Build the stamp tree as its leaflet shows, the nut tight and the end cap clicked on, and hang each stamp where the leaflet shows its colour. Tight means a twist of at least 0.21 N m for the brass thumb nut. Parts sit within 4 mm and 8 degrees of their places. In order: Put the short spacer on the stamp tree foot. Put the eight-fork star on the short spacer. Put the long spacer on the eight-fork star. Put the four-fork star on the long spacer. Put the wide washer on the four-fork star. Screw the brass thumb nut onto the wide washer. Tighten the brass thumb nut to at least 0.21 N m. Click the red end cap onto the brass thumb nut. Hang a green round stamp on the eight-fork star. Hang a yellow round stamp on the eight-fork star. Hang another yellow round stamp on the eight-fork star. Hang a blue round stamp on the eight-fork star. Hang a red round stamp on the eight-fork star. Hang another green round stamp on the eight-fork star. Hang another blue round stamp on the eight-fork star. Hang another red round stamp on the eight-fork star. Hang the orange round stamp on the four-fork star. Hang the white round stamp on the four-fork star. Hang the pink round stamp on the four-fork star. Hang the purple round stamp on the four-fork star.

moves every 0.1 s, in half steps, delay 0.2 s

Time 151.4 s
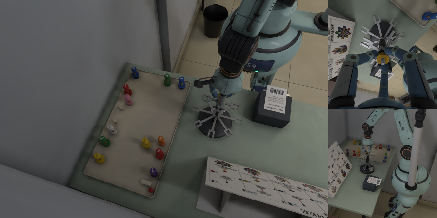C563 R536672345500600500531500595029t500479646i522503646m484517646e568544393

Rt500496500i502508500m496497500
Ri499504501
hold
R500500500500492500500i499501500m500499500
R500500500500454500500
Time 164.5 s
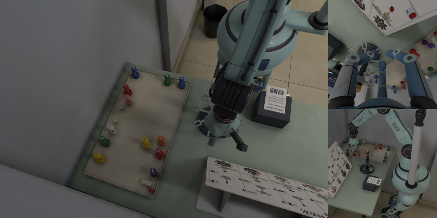C563 R528677314500600498400501505023t500480646i517510646m483510646e558557375

B501469501
R497500501 B501466500
B500465500
B500464500
B501463500
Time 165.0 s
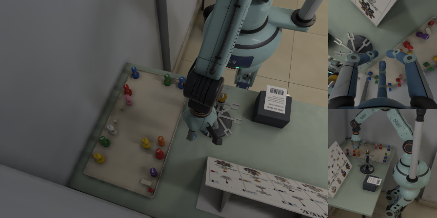C563 R512677319501600498400501505023t500480646i517510646m483510646e543557379

B501463500
B501465501
B501466501
B501467500
B501470500
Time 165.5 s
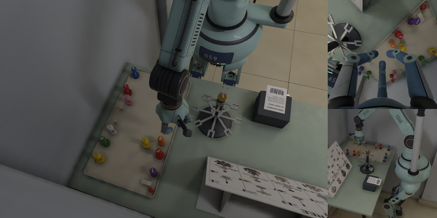C563 R493677325501600498400501505023t500480646i517510646m483510646e524557385

B501474500
B500478500
B500482500
B500486501
B500491501
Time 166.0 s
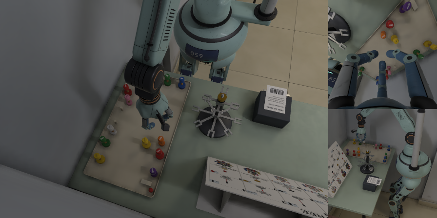C563 R479677329501600498400501505023t500480646i517510646m483510646e509557389

B500495500
hold
hold
R499506490500494500500
R500512477500488500500
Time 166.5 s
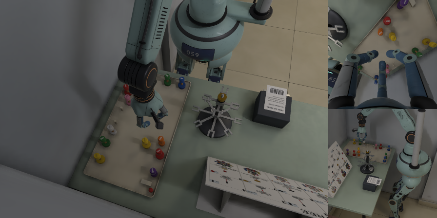C563 R476677330501600498400501504023t500480646i517510646m483510646e505557391

R499522460500480500500
R495530441497472501500
R496536432497468501500
R496538428497466501500
R498538429497464501500
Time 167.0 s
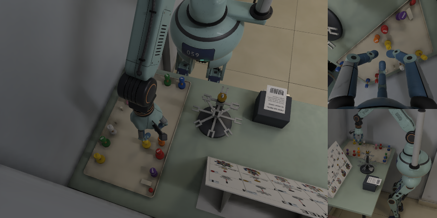C563 R475682319501600497401500487023t500480646i517510646m483510646e504563384

R498536429497464501500
R496536428497466501500
R496536428497466501500
R498534429495466501500
R498532429495466501500
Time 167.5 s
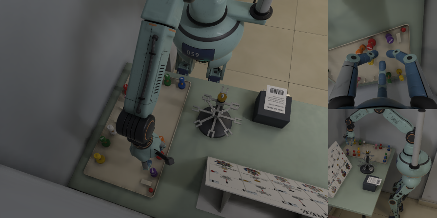C563 R474692300501600497411500455023t500480646i517510646m483510646e501580371

R499526427496466502500
R499522432497468501500
R498522452497478501500
R499526474497490501500
R499516490497496501500
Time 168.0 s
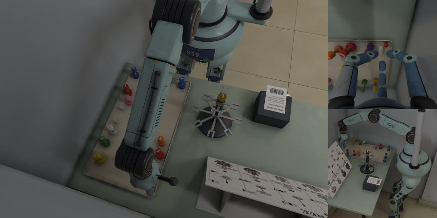C563 R474700281502600495429498430023t500480646i517510646m483510646e500601361

hold
hold
hold
hold
hold
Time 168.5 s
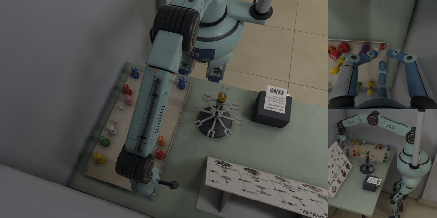C563 R473703279502600494431497428023t500480646i517510646m483510646e500608359

hold
R497512498
R491528495500502500500
R491550495
R495562497
R498560499
R501544498
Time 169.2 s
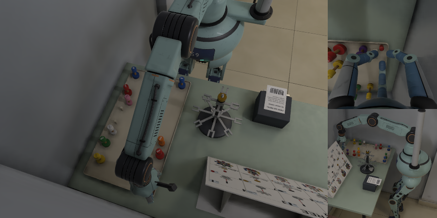C563 R472708278502600494430497428023t500480646i517510646m483510646e499613358

R501530498
R500520500
R500510500
hold
hold
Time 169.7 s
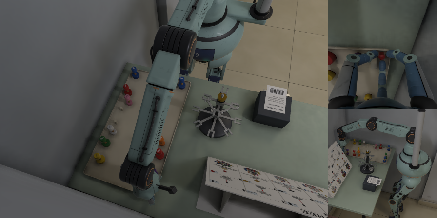C563 R472719278502600494430497428023t500481646i516510646m483510646e499622357

Rt500504500i497498501m504498500
hold
Rt500504500m504498500
Rt500504500i497497500m504498500
Rt500500501i499498500m504498500
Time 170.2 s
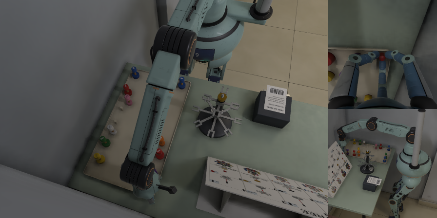C563 R472720278502600494430497428015t500484646i513508646m486508646e499622357

Rt500503498i495496497m505497497
Rt500512493i484490490m516491490
Rt500521488i475486482m524486482
Rt500517491i480489486m519489487
Rt500515492i482489488m518489488
hold
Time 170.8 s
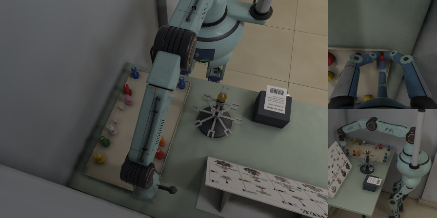C563 R472720278502600494430497428010t500486646i510506646m489507646e499622357

hold
R500484500
R503464502
R522442511
R541426522
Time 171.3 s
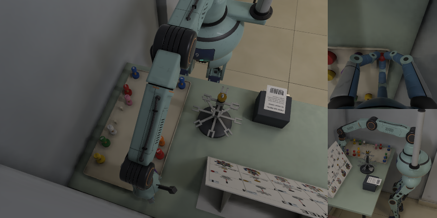C563 R472718278502600494430497428010t500486646i510506646m489507646e499621357

R553418529t500516492i481488487m519488487
R560422536t500518490i478487484m522487484
R561426546t500520488i476485482m524485482
R562430556t500521487i475485480m525485481
R560436564
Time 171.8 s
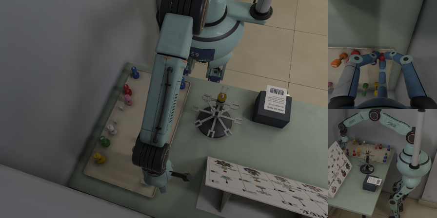C563 R485698285501600493430496428010t500486646i510506646m489506646e505596361

R559440570
R556446573
R555448575
R554450577
R555450579
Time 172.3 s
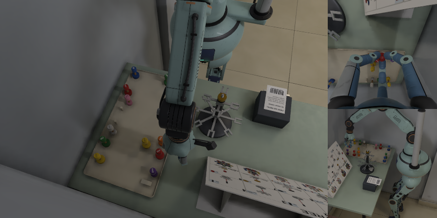C563 R501681303501600493430496428009t500487645i510507645m489506645e514569375

R556454578
R556454578
R558454579
R560454575
R561456574
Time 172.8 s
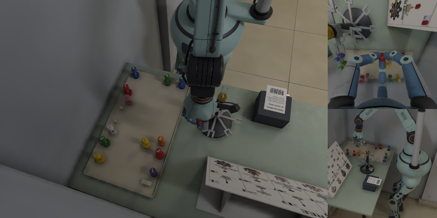C563 R517668324501600493430496428009t500487645i510507645m489506646e522552393

R562462572
R563474566
R558490555
R534514532
R513528510t500518490i479486484m522486484
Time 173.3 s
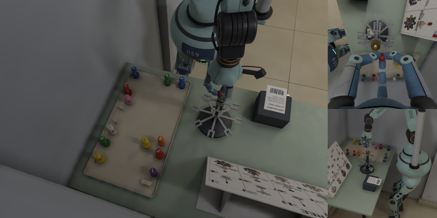C563 R534659343501600493430496428009t500487645i510507645m489506646e528541414

R501522498t500516491i481487486m520487486
Rt500514492i483488488m517488488
hold
Rt500515492
hold
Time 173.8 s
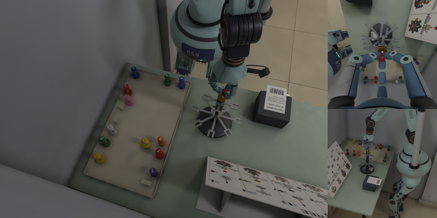C563 R537663346502600494430497428010t500486646i510506645m488506646e530541413

R500500500
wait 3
R498500499503500502500
R498502496504500505500
R497504493504500505500
R498504496507500504500
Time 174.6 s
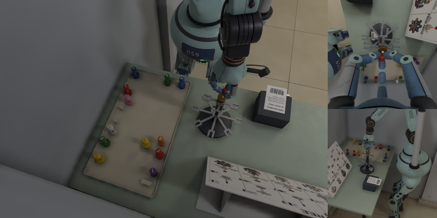C563 R537663346501600495430497428010t500486646i510506645m488506646e530541413

R498502499i484489489m518489488
hold
hold
hold
hold
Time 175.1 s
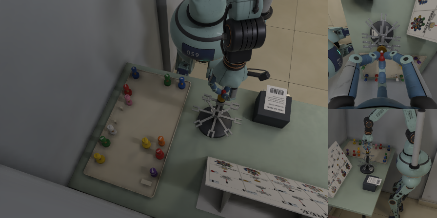C563 R536663345499600499430498428010t500486646i510506645m489506646e530542410

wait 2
R500502500
R501502498
R501504498
R500508500
R500510500
R500508500
hold
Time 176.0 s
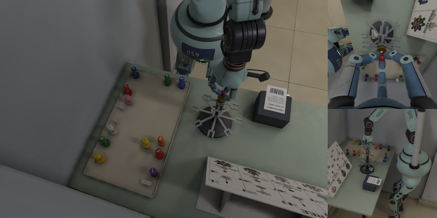C563 R536665345499600499430498428010t500486646i510506645m489506646e530543410

hold
hold
R500502500
R500506500
R500510500
R500512500t500517491i483488488m518488487
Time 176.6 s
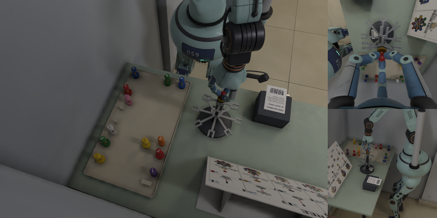C563 R536666345499600499430498428010t500486646i510506645m489506646e530543409

R500514500t500519489i480486485m521487485
R500514500t500521488i478485484m523486483
R500514500t500522487i477485482m524485482
R500514500t500521488i475485481m526486481
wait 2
R500508500
R500504500
R500498500
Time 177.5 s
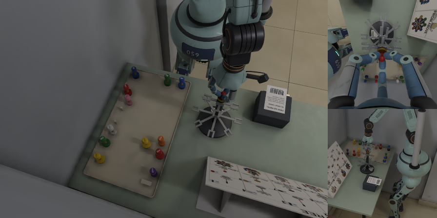C563 R536667345499600498430498428009t500486645i510506645m489506645e530543408

R500494500
Rt500519489i477486483m523487483
Rt500520489i476486482m524486482
Rt500521487i475485480m525485480
hold
Rt500516491i480488486m520489486
R500498500t500506497i493496496m507496496
R500500500t500499500i501501500m499501500
Rt500497500i503502500m498502500
R500502500t500496500i504502500m497502500
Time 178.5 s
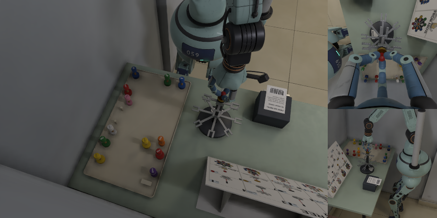C563 R536666345499600499430498428011t500485646i510506646m488507646e530543409

hold
Rt500499500i503502500m498501500
Rt500499500i503502500m497501500
Rt500498501i503501501m497501501
Ri503501501m498501501
hold
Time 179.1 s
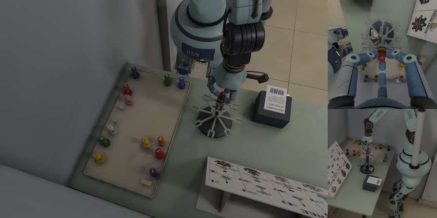C563 R536666345499600499430498428020t500481646i515509645m484509646e530543408

R500498500m499501500
R500484500
R496470500t500496500i503502500m496502500
R473458502500504500500
R446456505500510500500
R422482498502514501500m499501500
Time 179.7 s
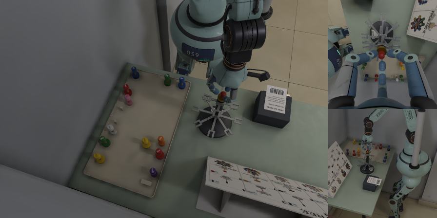C563 R536663345499600498430498428027t500479647i518511646m481511646e530542411

R409514488503518499500
R407532480503518499500
R408538478502518501500
R409542476501518503500
R409544476501518503500
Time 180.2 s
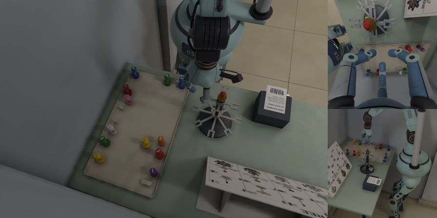C563 R515661343500600500421500438032t500476647i521512646m479512646e524543410

R408546475502518501500
R409544476502518501500
R409542476501518503500
R409540476501518503500
R409540476499518502500
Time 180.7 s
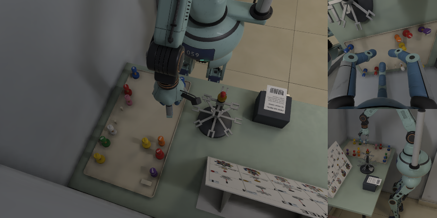C563 R490673338500600502412501453032t500476647i521512646m479512646e513551397

R407538477499518502500
R405536476501516503500
R408536475502516501500
R407536477502518501500
R405534476501518503500
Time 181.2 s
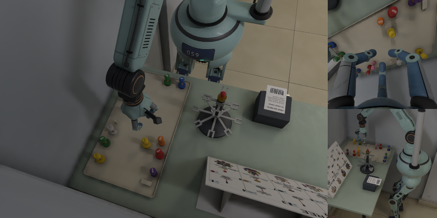C563 R464683332500600503405501468032t500476647i521512646m479512646e498563387

R407532477501518503500
R407534477501518503500
R409534476501516503500
R417532479501516503500
R444532485499510502500
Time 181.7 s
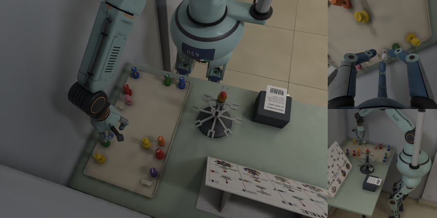C563 R438692326500600505401501484032t500476647i521512646m479512646e483581380

R472530493499504502500
R492516498499502502500
hold
hold
R500500500
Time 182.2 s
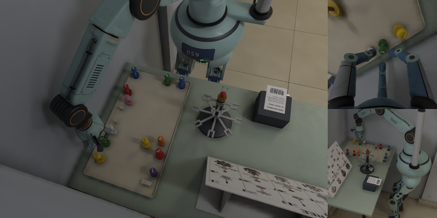C563 R425700323500600506400500493032t500476647i521512646m479512646e475595377

hold
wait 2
R499512502
R498524503
R498532503499500502500
R500532504
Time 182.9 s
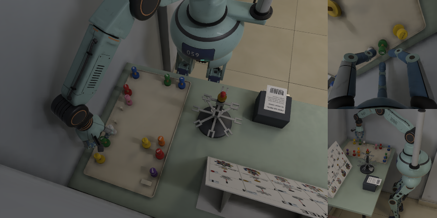C563 R425702324500600505400500493032t500476647i521512646m479512646e475595377

R501528503
R500518500
hold
R500502500
Rt500505500i496498500m504498500
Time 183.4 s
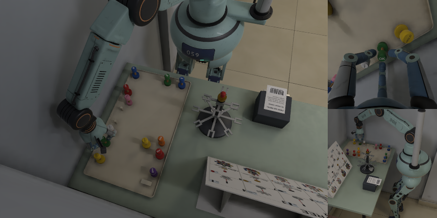C563 R425708324499600505400499493032t500476647i521512646m479512646e474599376

hold
Rt500505500i496498500m504498500
Rt500505500i496497500m504497500
Rt500505500i496497500m504497500
Rt500505500i496497500m504497500
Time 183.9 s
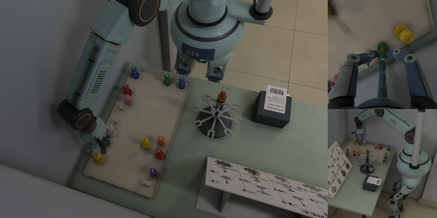C563 R425708324499600505400499493023t500481647i517510646m483510647e474599376

Rt500502499i498498499m502499499
R500502500t500506497i493496496m507496496
Rt500509495i488493493m511494493
Rt500510495i487493493m512493493
hold
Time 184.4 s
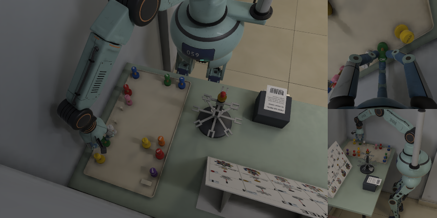C563 R425708324499600505400499493018t500483647i515509647m485509646e474599376

hold
R500482500
R507464500
R536448494500502500500
R569442490
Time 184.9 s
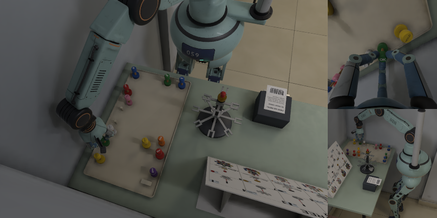C563 R425706324499600505400499493017t500484646i515509646m485508646e474598376

R589442488500502500500
R594448486501504498500
R598450484501504498500
R597454486501504498500
R601462486501504498500
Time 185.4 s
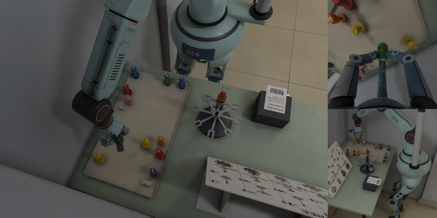C563 R446691321499600505400499495017t500484646i515509646m485508646e486582377

R606472486501504498500
R609482486501504498500
R608490487
R609500488501504498500
R608506487
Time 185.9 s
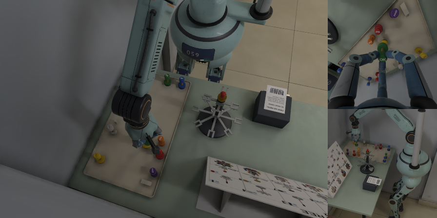C563 R474683316499600505400499499017t500484646i515509646m485508646e501570378

R607514489500504500500i488492493m511494494
R607518489500504500500
R608522490
R607524492499504497500
R606524494
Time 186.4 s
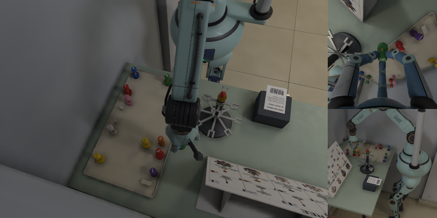C563 R504686312499600505400499502017t500484646i515509646m485508646e515568376

R606524498500504500500
R607524503500504500500
R604524513
R593522535501502498500
R580520550499504497500
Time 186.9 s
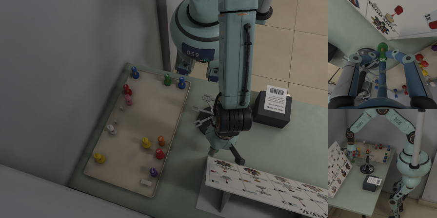C563 R534693311499600505400499505017t500484646i515508646m486508646e529571372

R544522543
R513524529
R501518514
hold
hold
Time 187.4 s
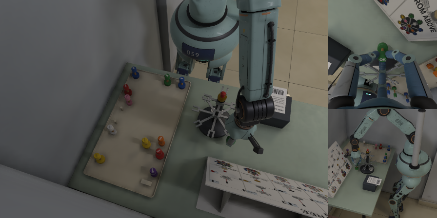C563 R548699321500600505400500507017t500484646i515508646m486508646e538570373

hold
Rm510495495
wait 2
R494502510
R488504521
R486504524
R488502521
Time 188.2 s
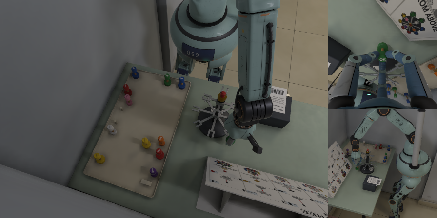C563 R547700322501600505400500507017t500484646i515508646m485508646e538570373

R494502515
R497502510502500501500
R500502504
R501504503
R502506501
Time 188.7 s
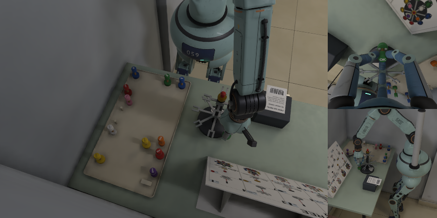C563 R545701327501600505400500507017t500484646i515508646m485508646e536568375

hold
R500502500
hold
hold
hold
Rt500505498i494496497m505497498
